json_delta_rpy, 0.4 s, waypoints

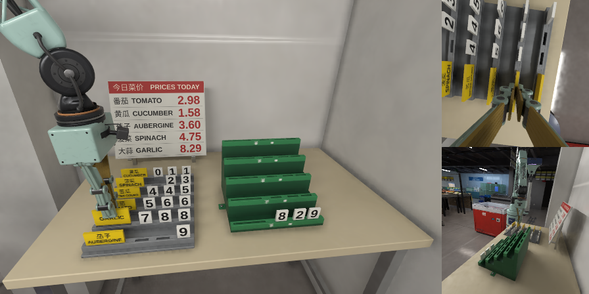R 554 259 73, 4 0 -100, 0 -100 0, 5. Base. Camera 783 -219 456, 11 90 -41, 99 -12 1

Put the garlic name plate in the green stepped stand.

{"arm": {"position": {"x": 31.6, "y": -2.6, "z": 70.2}, "rotation": {"roll": -0.1, "pitch": 0.3, "yaw": 0.0}, "grip": 0.00}, "base": {"forward": 0.1, "left": 0.0, "turn_left": 0.0}}
